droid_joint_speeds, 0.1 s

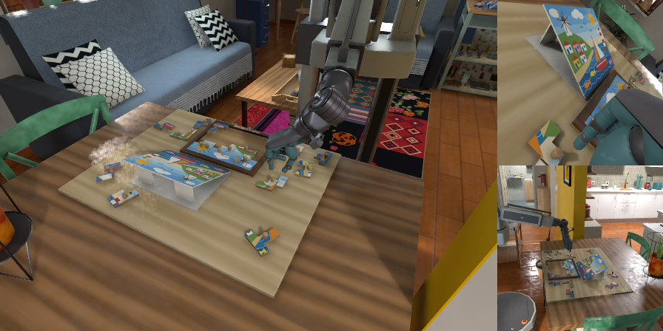R joints -3 76 70 -39 -77 97, 611 -85 68, 0 0 -100, 9 -100 0, 7, tips 15 29 122, 15 66 123, 6 36 87, -9 31 78, -19 32 70. Torso joints 702. Base. Camera 1240 93 596, -72 -31 -63, -39 92 0

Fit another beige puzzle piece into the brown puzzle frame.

[0.05, -0.09, 0.041, -0.02, 0.10, 0.02, 0.92, 0.000, 0.000, 0.000, 0.000, 0.000, 0.000, 0.000, 0.000, 0.000, 0.000, 0.000, 0.000, 0.000, 0.000, 0.000, 0.000, 0.000, 0.000, 0.00]
